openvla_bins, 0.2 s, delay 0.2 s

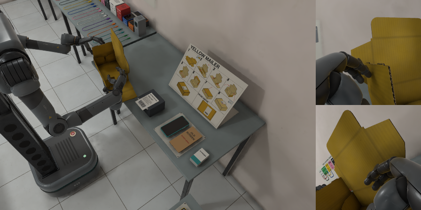R -274 -196 1465, -55 -55 63, 76 -65 10, 52, tips 20 15 123, 27 83 125, 6 84 124, -16 85 121. L -395 -371 1582, 70 66 26, -71 66 24, 69, tips 18 -4 124, 27 -90 125, 6 -90 125, -16 -89 121. Base. Camera 1125, 1 -61 -79

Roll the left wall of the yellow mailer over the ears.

128 128 128 128 128 128 149 128 128 128 128 128 128 128 128 128 128 128 128 128 128 128 161 132 134 142 128 126 128 128 130 128 128 129 128 128 128 128 128 128 128
